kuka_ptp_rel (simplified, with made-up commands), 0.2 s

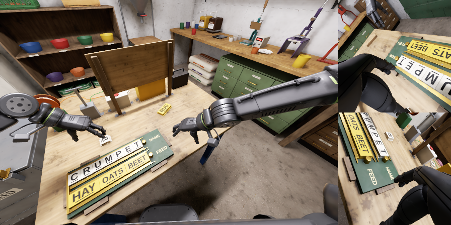R joints 128 43 -138 136 74 -24 34, 378 -79 128, -1 -2 -100, 45 89 -2, 81, tips 13 -11 103, 20 89 104, 6 90 106, -8 34 55, -18 33 50. L joints 102 89 -102 118 121 -67 -58, 380 304 150, 0 -1 -100, -18 98 -1, 81, tips 13 11 103, 20 -89 104, 6 -90 105, -8 -34 55, -17 -33 50. Torso joints 689. Base. Camera 132 -2 540, 69 -2 -72, -3 -100 0

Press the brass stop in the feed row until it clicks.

R: PTP_REL {A1 -4.56, A2 10.44, A3 6.93, A4 -2.87, A5 18.14, A6 -10.24, A7 -29.61}
L: PTP_REL {A1 -0.11, A2 -0.06, A3 -0.11, A4 0.02, A5 -0.10, A6 0.20, A7 -0.02}
SET_torso({t1 1.2})
